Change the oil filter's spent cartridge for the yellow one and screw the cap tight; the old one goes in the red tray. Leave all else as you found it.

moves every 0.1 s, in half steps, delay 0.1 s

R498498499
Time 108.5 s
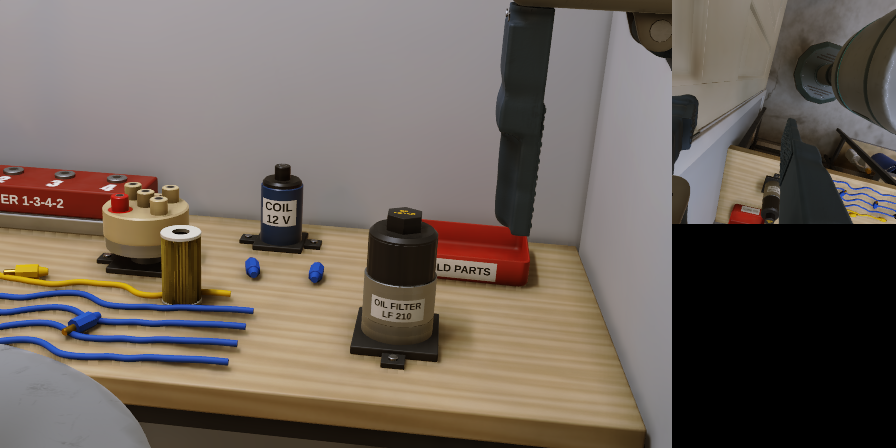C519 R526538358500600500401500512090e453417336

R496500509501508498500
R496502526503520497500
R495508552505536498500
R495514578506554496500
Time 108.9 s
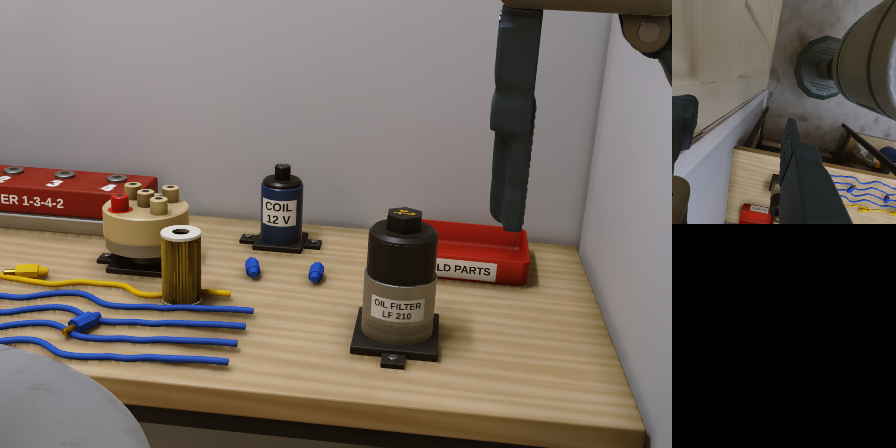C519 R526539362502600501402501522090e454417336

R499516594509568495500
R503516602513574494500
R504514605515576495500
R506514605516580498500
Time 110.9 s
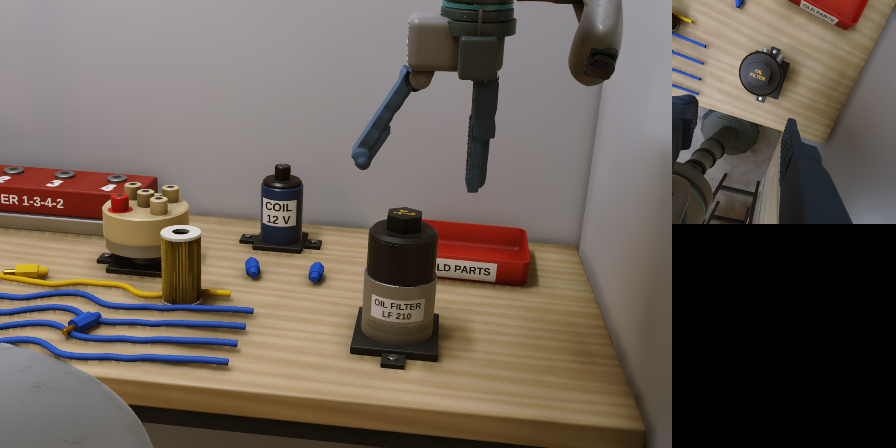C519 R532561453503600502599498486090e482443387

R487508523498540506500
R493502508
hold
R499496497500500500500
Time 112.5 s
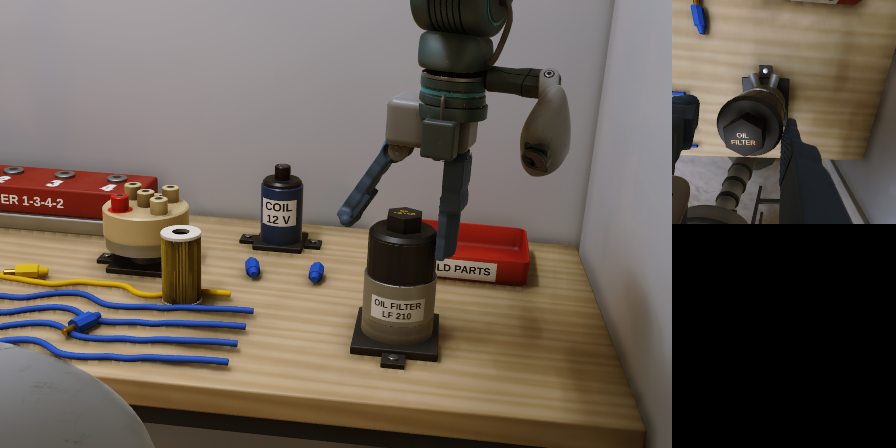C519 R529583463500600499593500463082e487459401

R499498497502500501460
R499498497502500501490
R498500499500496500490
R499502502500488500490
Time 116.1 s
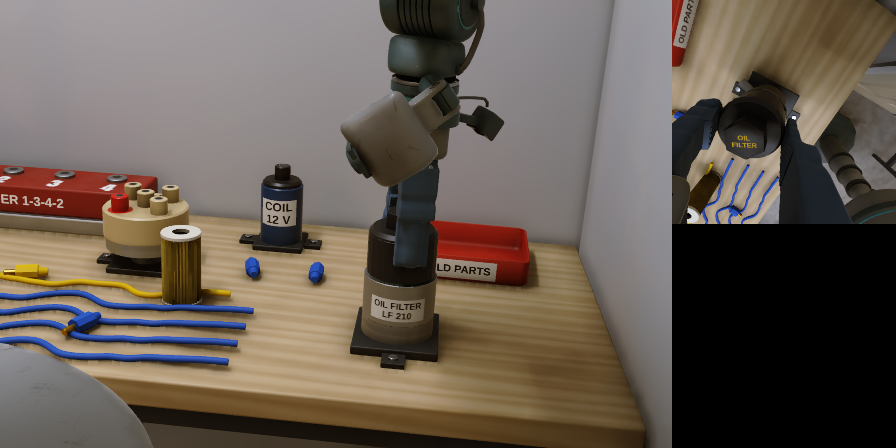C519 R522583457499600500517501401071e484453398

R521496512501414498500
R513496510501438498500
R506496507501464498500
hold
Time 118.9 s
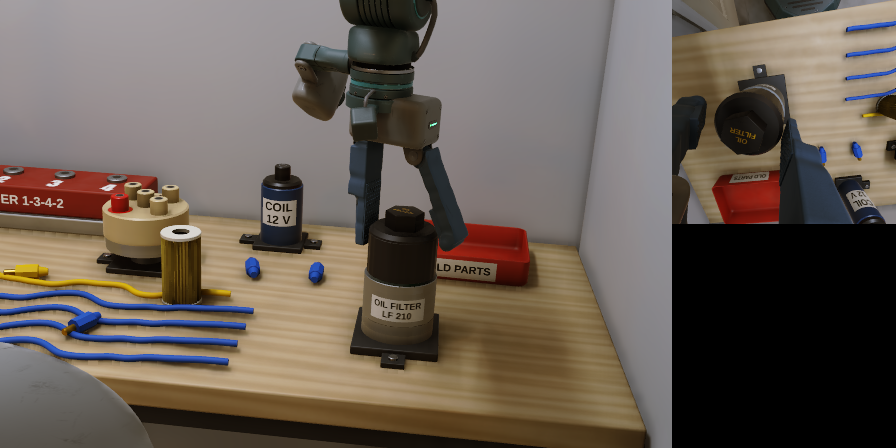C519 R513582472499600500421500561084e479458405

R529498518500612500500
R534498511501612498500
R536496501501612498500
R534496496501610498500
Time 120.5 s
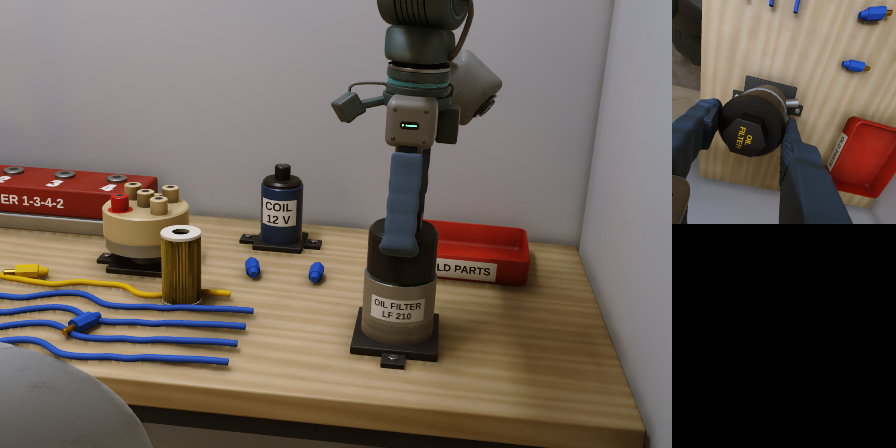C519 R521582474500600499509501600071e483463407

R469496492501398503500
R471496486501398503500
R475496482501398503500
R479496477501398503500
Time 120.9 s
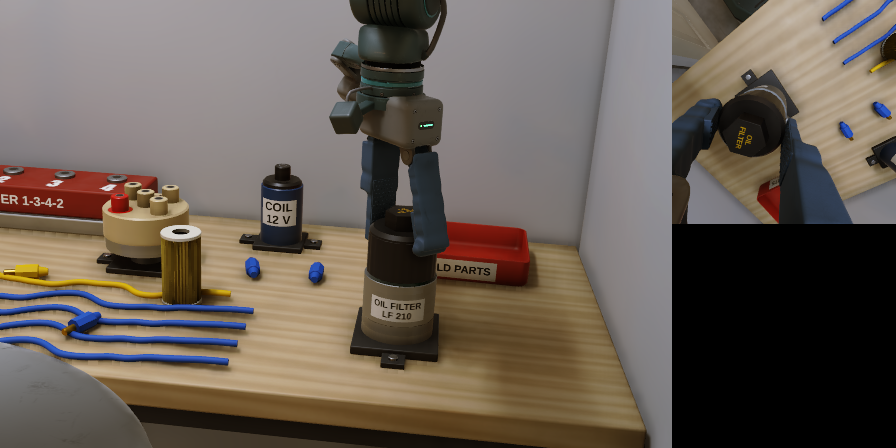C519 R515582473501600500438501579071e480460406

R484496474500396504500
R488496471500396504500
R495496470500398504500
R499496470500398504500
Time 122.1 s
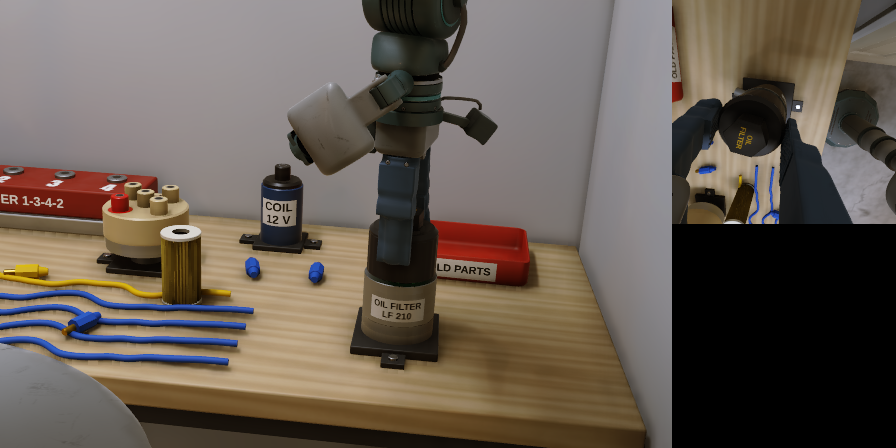C519 R518582457499600501480501402071e482452398

R530498505498400499500
R528498511499400497500
R523498513499414497500
R515498510501440496500
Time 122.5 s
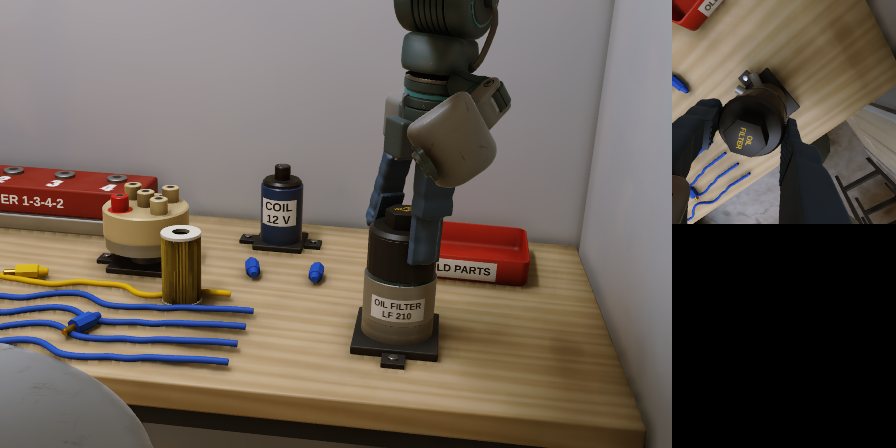C519 R525582458498600500551501414071e485455398

R508498507501466496500
hold
hold
R499498502501500498513
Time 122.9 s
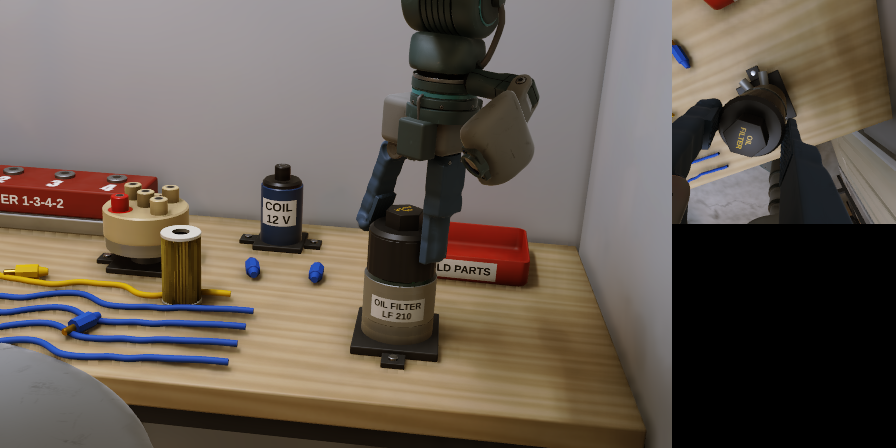C519 R526582459499600500569501427071e486456399

hold
hold
hold
hold
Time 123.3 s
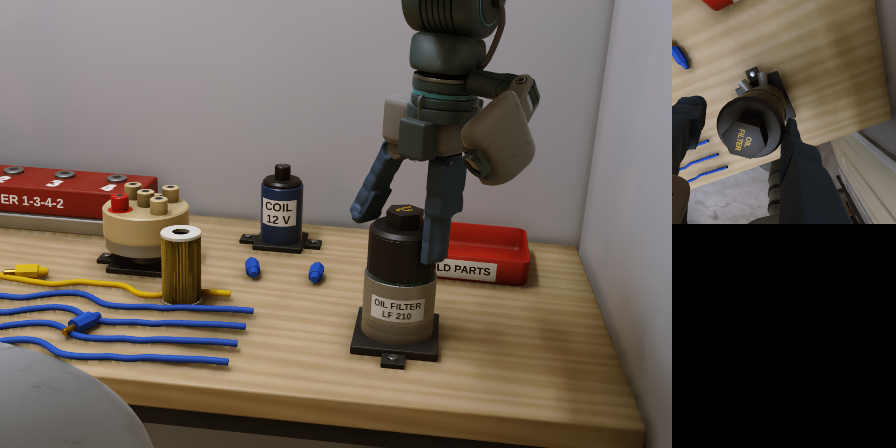C519 R527582459500600500569500427084e486456399

R495498496500508500500
R495498490500522500500
R486496486501552498500
R474496483501586498500
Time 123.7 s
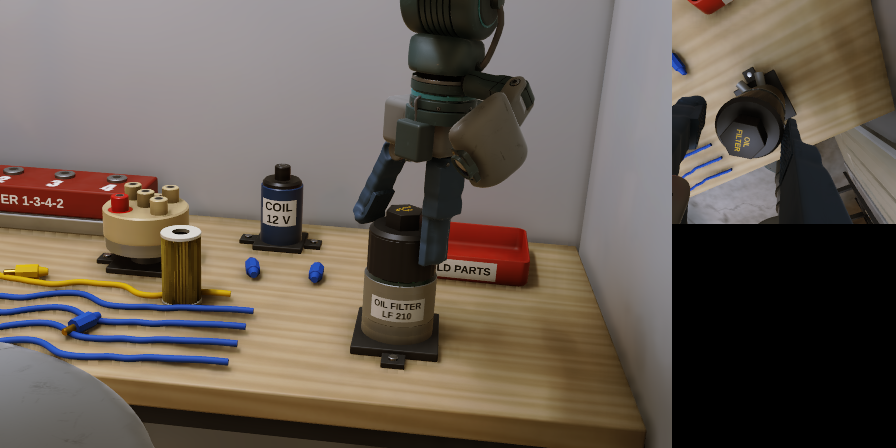C519 R526582458500600500559500420084e486456399

R463496485498606499500
R461498491498612499500
R461496502500612500500
R462496509500612500500
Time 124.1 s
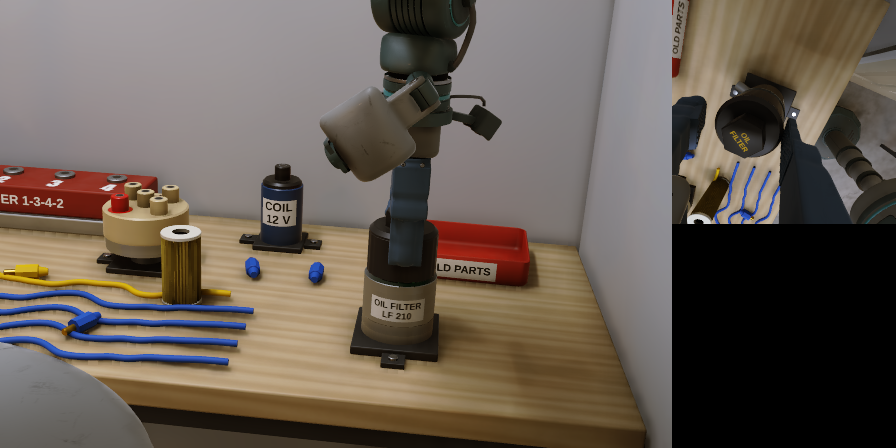C519 R519582456500600500486500401084e483452398

R466498515500612500500
R470498522500612500500
R476498529500612500500
R481498531500612500500
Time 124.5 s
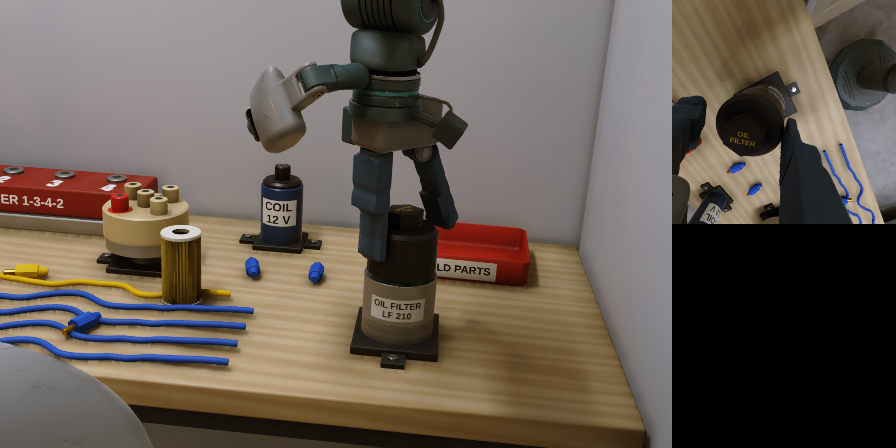C519 R512582461500600500417500444084e479452400

R489498534500612500500
R497496535501612498500
R506496535501612498500
R513496533503612499500
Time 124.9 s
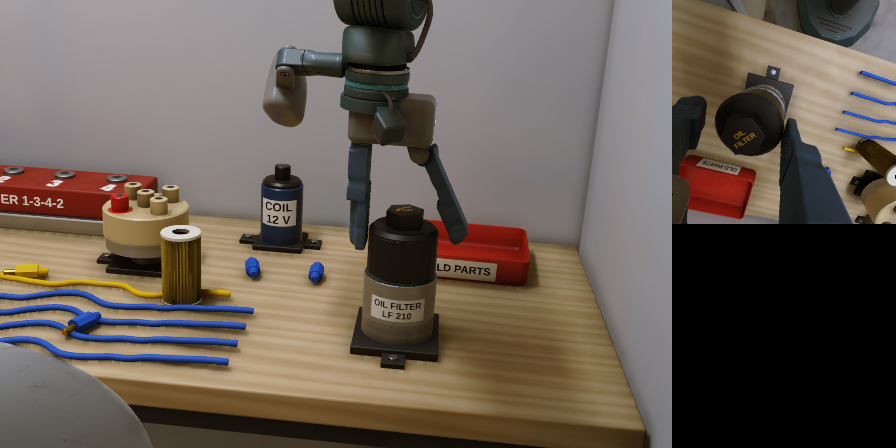C519 R511582468500600499403500525084e478456404

R519498529501612498500
R525498525501612498500
R529498518501612498500
R533498509501612498500
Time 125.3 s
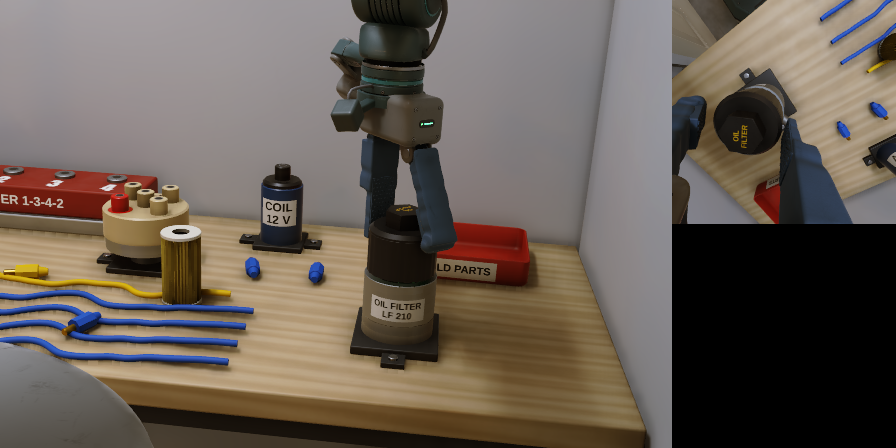C519 R516582475500600499454500589084e480461407

R534496501501612498500
R534496496501610498500
R527496491501592498500
R516498487501564498460
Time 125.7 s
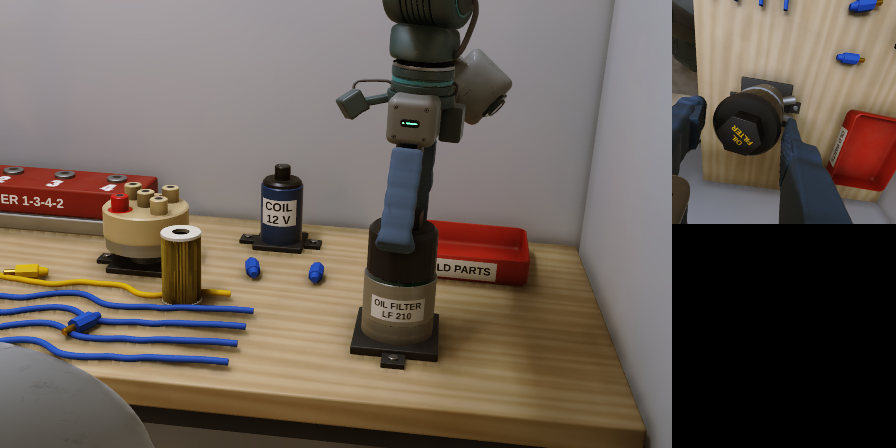C519 R524582475499600500533500594084e484464407

R505498487501534498460
R498496493500512500460
hold
R500496500500500500460
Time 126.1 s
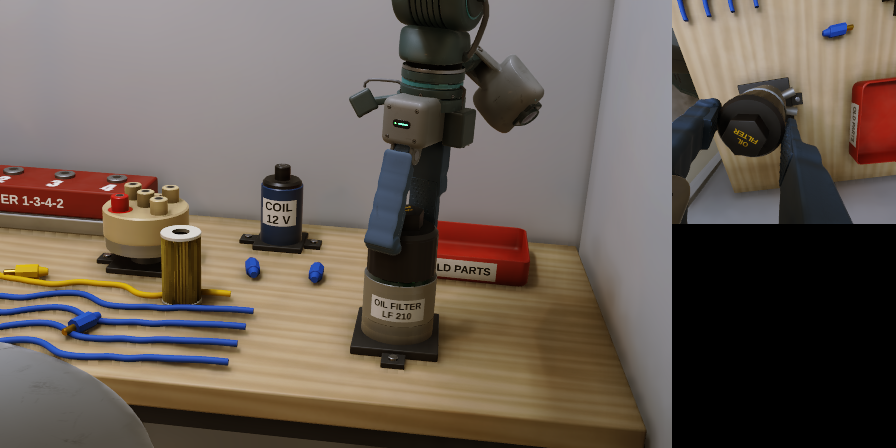C519 R525582473499600500554500584071e485463406

R499496502500500500490
R499496502501500498490
R497496503501488498490
R491498505500472500500
R484496507500446500500
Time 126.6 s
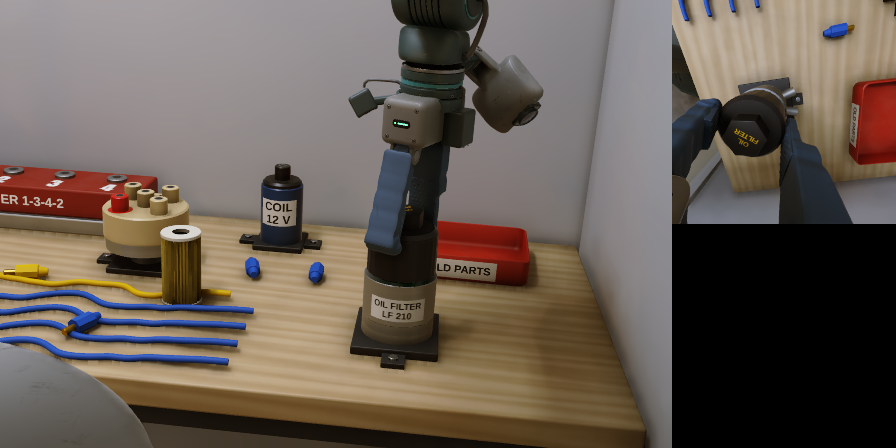C519 R525582473500600500551500586071e485463406

R476496508500418500500
R471496504502402501500
R468496498502398501500
R469496492502396501500
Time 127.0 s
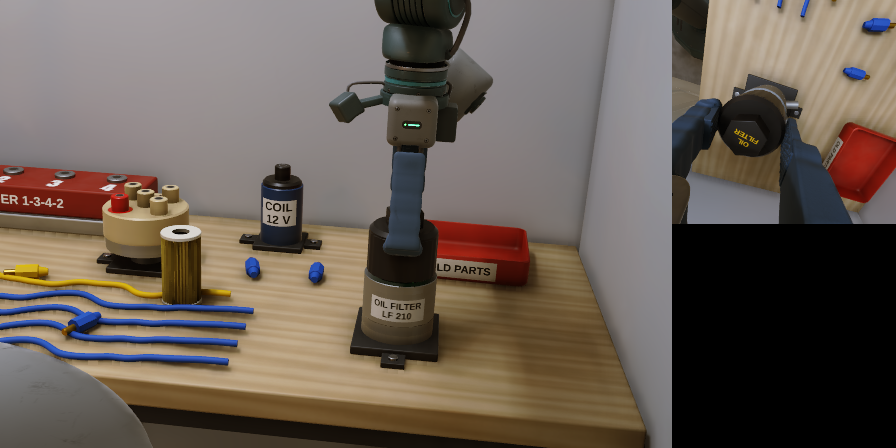C519 R520582475500600500501500600071e482463407

R471496486501396503500
R475496482501396503500
R478496479501396503500
R482496474501396503500
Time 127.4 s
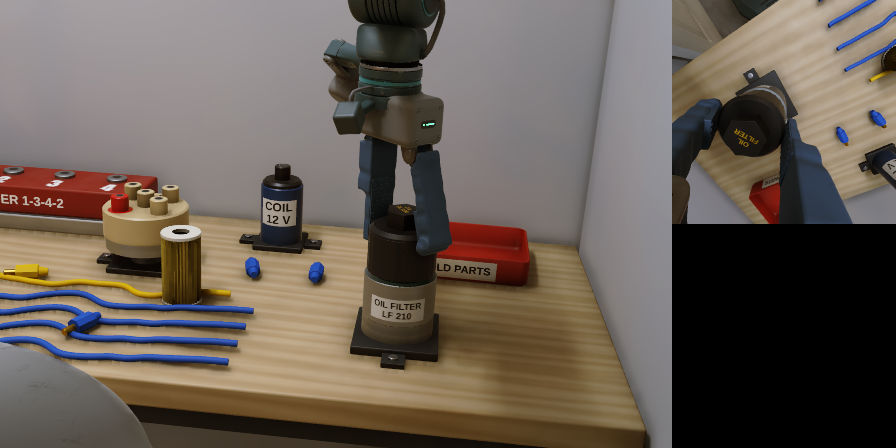C519 R514582472501600500432500573071e479459406

R488496471501398503500
R495496470499398504500
R500496468499396504500
R505496470499396504500
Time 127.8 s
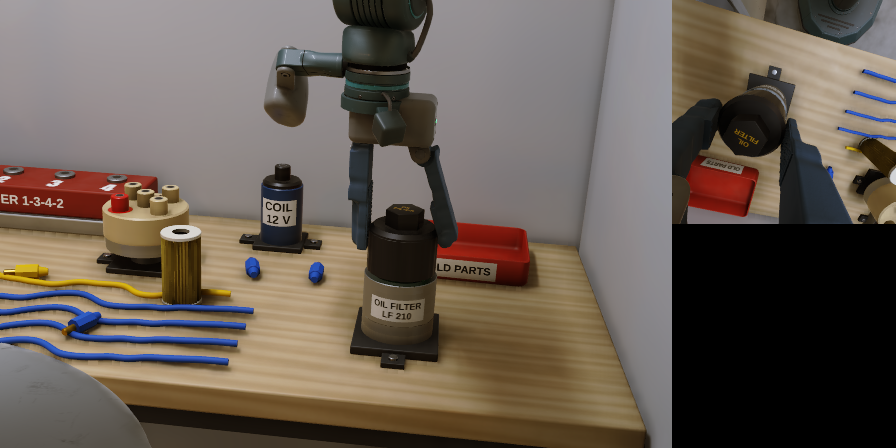C519 R511582466501600500400501507071e478455403

R512496470499398504500
R517496474499398504500
R521496478497398501500
R526496482497398501500
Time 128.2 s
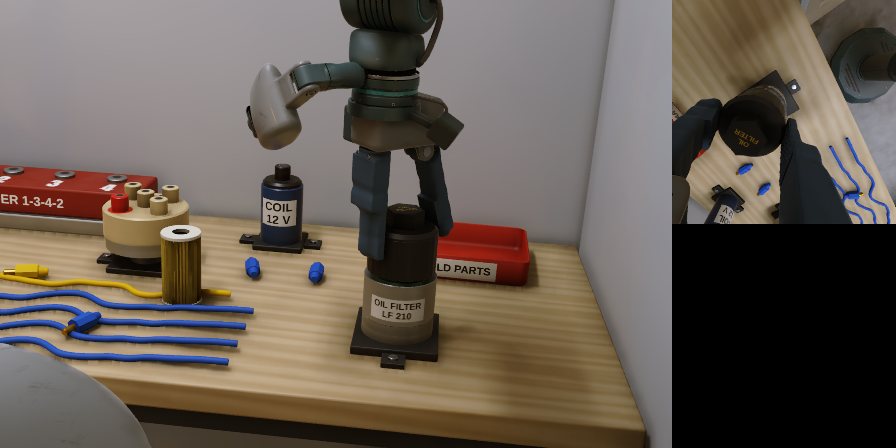C519 R513582460500600501423501436071e479452399

R529496488497398501500
R531496493498398499500
R530496499498398499500
R530498505499398497500
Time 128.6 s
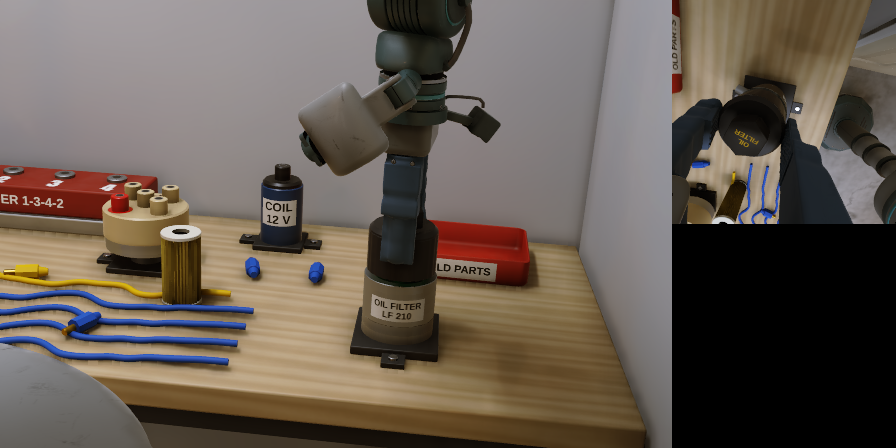C519 R519582457499600501489501401071e483452398

R531498510499398497500
R523498511501414498500
R515498510501440498500
R508498507501466498500
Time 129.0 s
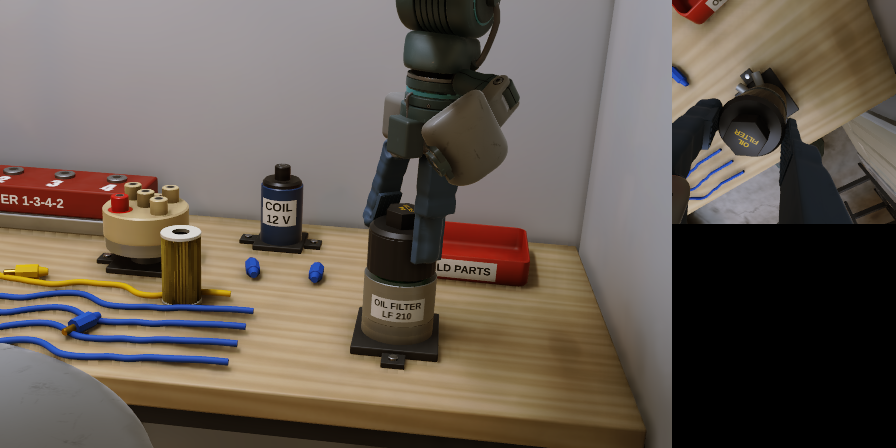C519 R525582458499600500557500418071e486455399

R502498505501486498500
R501498503501496498500
hold
R499498502501500498513
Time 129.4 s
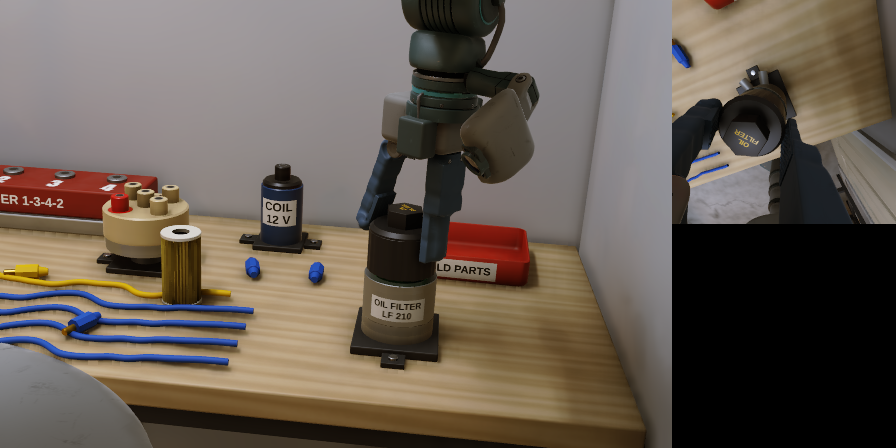C519 R526582459499600499569500427071e486456399

hold
hold
hold
hold
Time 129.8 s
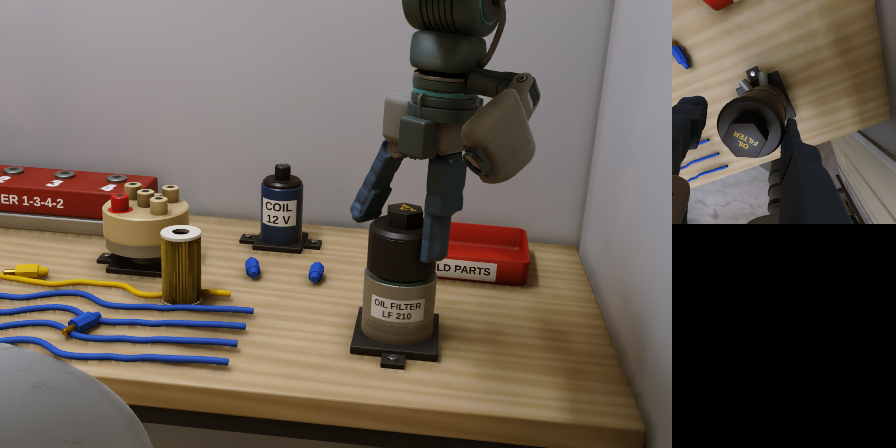C519 R527582459499600499569500427084e486456399

R495496496501508498500
R495496490501522498500
R487496484500552500500
R475498482500584500500
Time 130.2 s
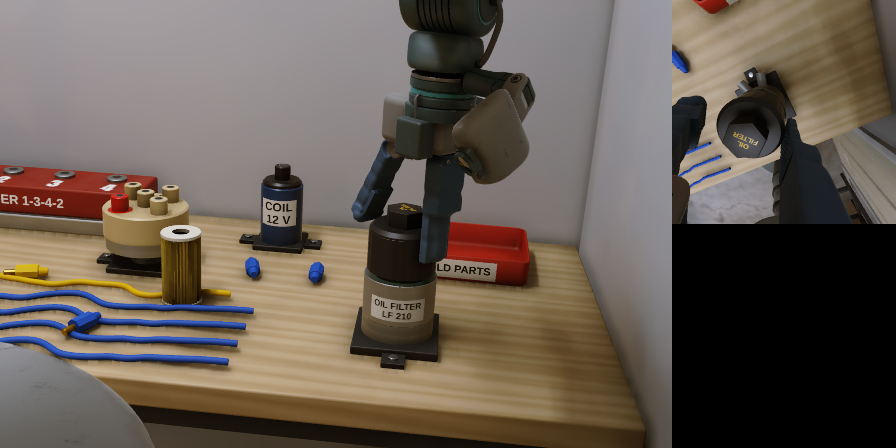C519 R526582459500600500563500422084e486455399

R465498486500604500500
R460496493498612499500
R461496502498612499500
R462498509500612500500
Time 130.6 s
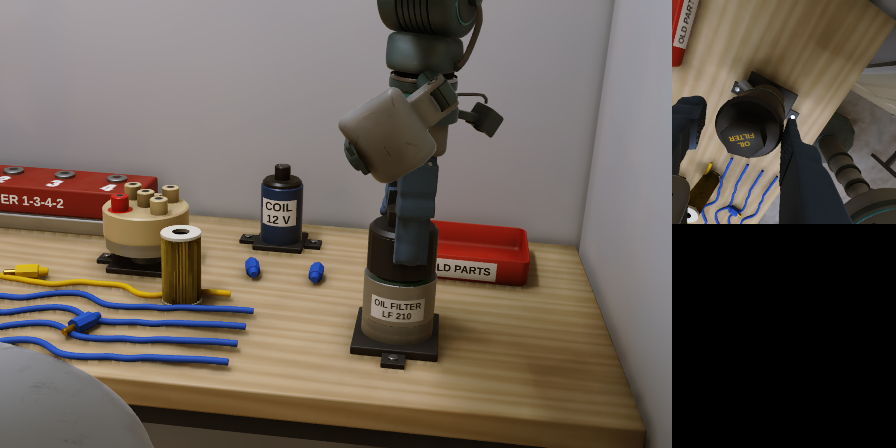C519 R520582456500600500497500400084e483452398

R466498515500612500500
R470496521500612500500
R474498528500610500500
R481498531500610500500
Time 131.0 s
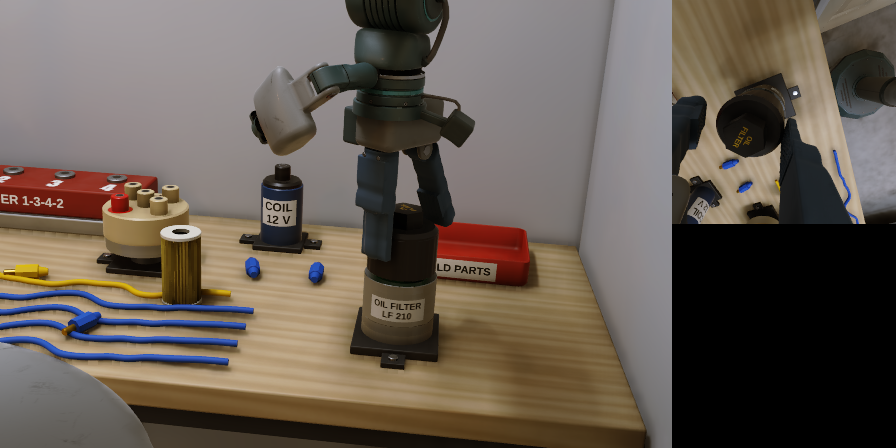C519 R513582460500600500424500435084e479452400

R489498534500612500500
R497496535501612498500
R504498534501612498500
R511498532501612498500
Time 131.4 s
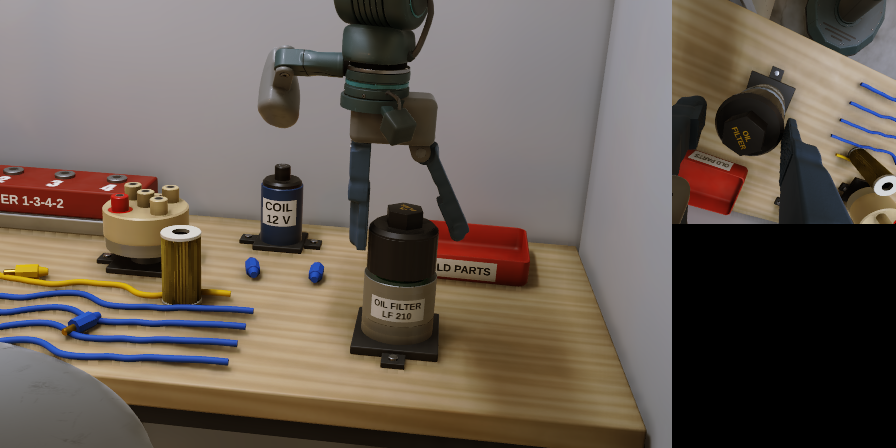C519 R511582467500600499401500513084e478455403

R519496529500610500500
R525496525501610498500
R529498518501612498500
R532498511501612498500
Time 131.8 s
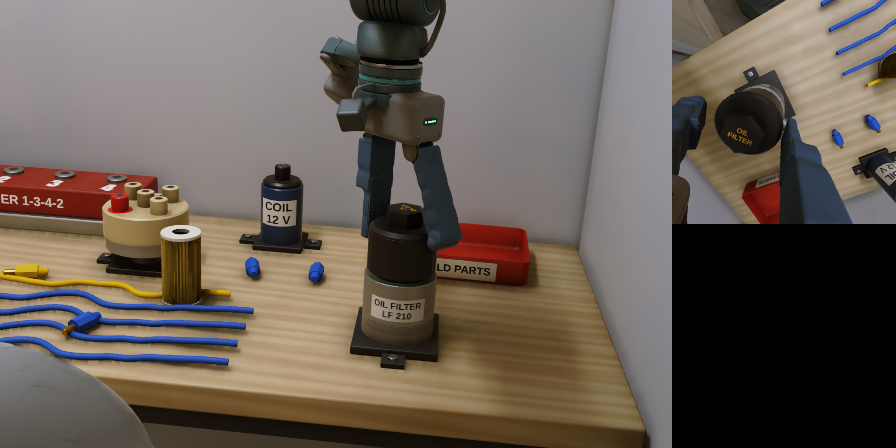C519 R515582474499600499443500582084e480460406

R535496503501610498500
R534498496501610498500
R527498491501592498500
R516496487499564497460
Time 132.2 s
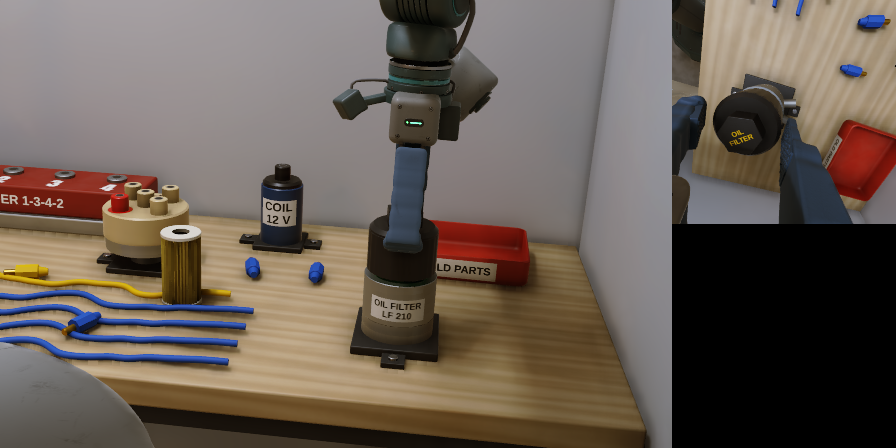C519 R523582475499600500522500597084e484464407

R504496489499534497460
R498496493501512498460
R500498500503502499460
R499498502500500500490
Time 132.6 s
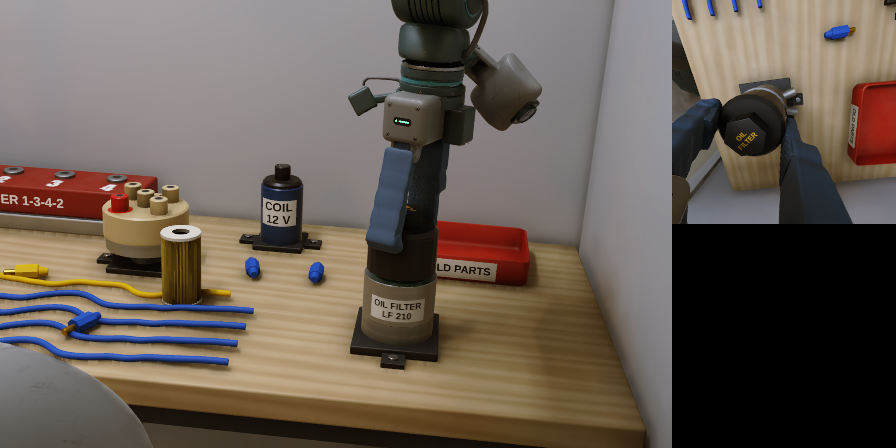C519 R525582473500600500552500586071e485463406

R497498503501488498490
R491498505501472498490
R483498506502446501500
R474498507502418501500
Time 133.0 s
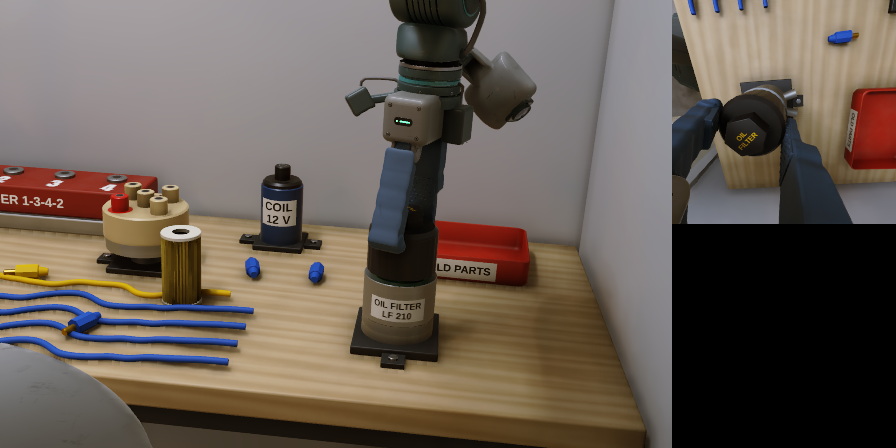C519 R524582474500600500544501590071e484463406

R469498503502402501500
R468498498502400501500
R469498492501398503500
R471498486501398503500
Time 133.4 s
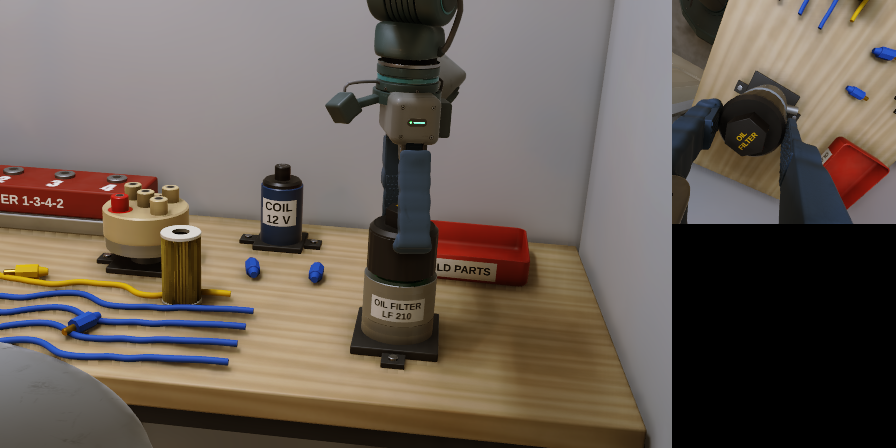C519 R519582474500600499479501598070e481462407

R475498482501398503500
R479498477501398503500
R482498474500398504500
R488498471500398504500
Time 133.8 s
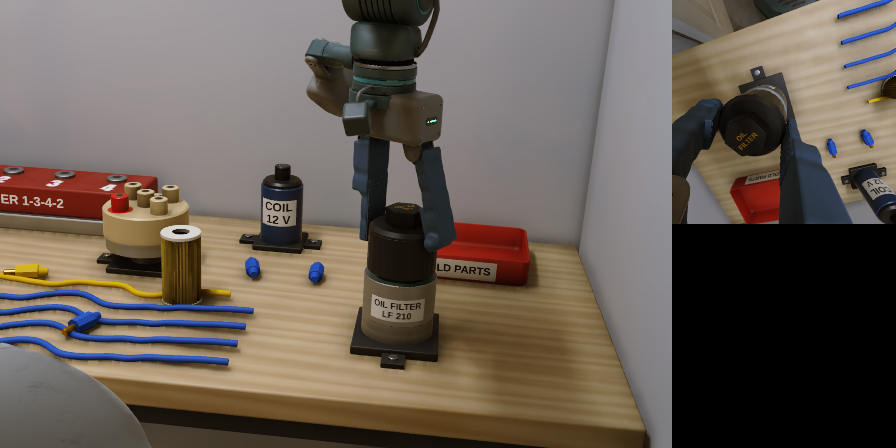C519 R513582471501600500418501557070e478458405

R495498470500398504500
R500498468499398504500
R505498470499398504500
R512498470499398504500
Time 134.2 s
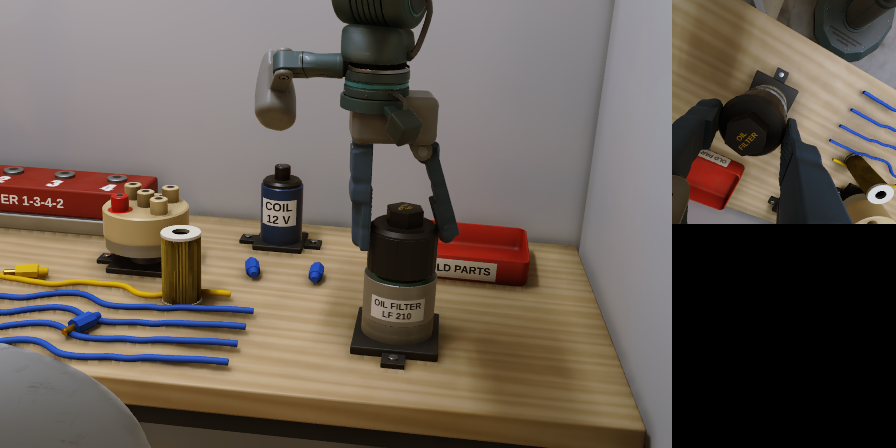C519 R511581465501600501401501486070e478453402

R517498474499400504500
R521498478497400503500
R524498482497400503500
R529498488497400501500
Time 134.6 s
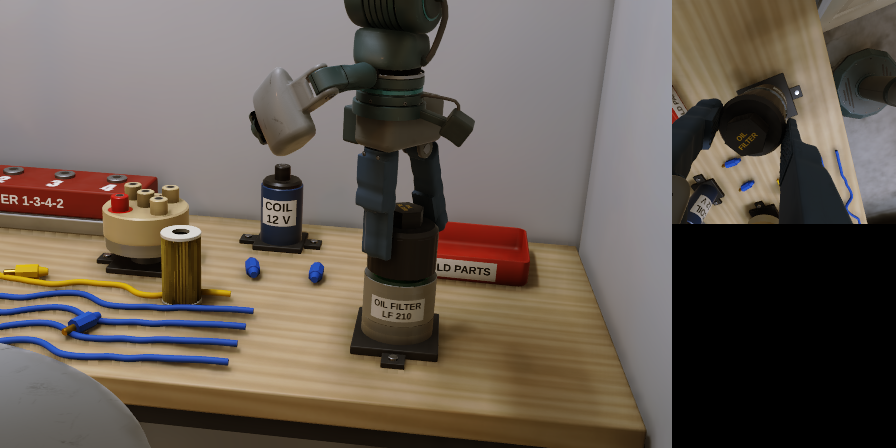C519 R515581459500600501438501422070e480451399

R531498493496400500500
R531498497496400499500
R531496504498400499500
R531494510498400499500
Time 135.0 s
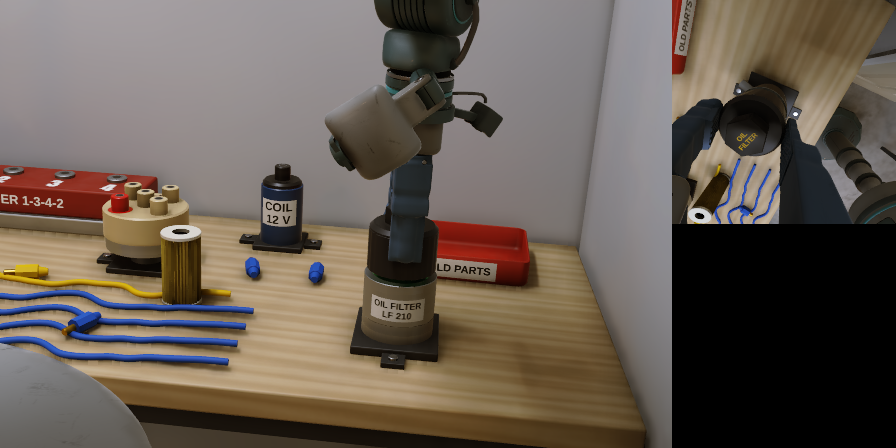C519 R521581457499600501508501400070e483453398

R523494511499416497500
R515492510499440497500
R508492507503466497500
R503492503503486499500
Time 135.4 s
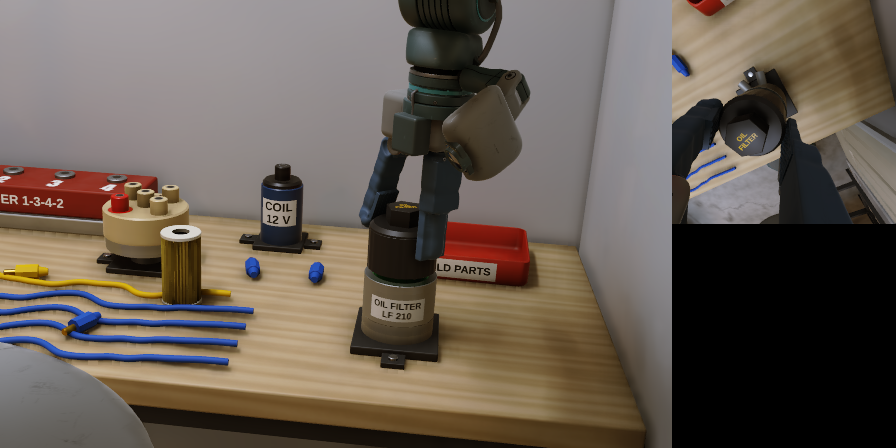C519 R526581459499600499564500424070e486455399

hold
hold
hold
hold
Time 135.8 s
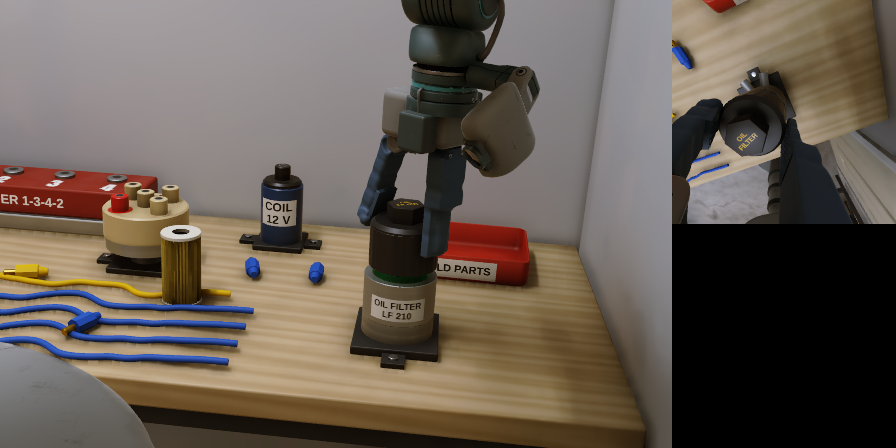C519 R527580460500600500569500428070e486455399

hold
R495494496
hold
hold
hold
